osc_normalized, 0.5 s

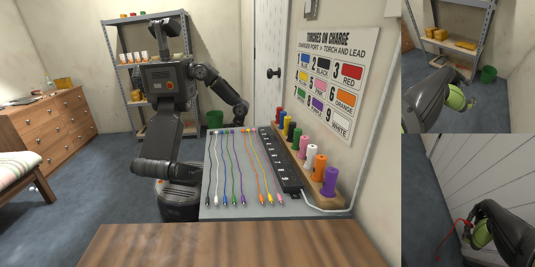R 137 -419 351, -11 -16 -98, 77 -64 2, 1, tips 18 34 106, 19 56 108, 6 44 66, -10 42 59, -21 41 53. L 544 84 816, 56 -40 -73, -59 -81 -1, 20, tips 15 -23 124, 15 -71 125, 7 -43 74, -10 -40 66, -22 -39 59. Base. Camera -1098 -627 1241, 83 34 -44, 33 -94 -11

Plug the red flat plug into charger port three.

[0.001, 0.003, 0.271, 0.000, 0.000, 0.000, 1.00, 0.000, 0.000, 0.000, 0.000, 0.000, 0.000, 0.000, 0.000, 0.000, 0.000, 0.000, 0.000, 0.000, 0.000, 0.000, -0.001, -0.001, 0.269, 0.000, 0.000, 0.000, 0.60, 0.000, 0.000, 0.000, 0.000, 0.000, 0.000, 0.000, 0.000, 0.000, 0.000, 0.000, 0.000, 0.000, 0.000, 0.000, 0.000, 0.000, 0.000]
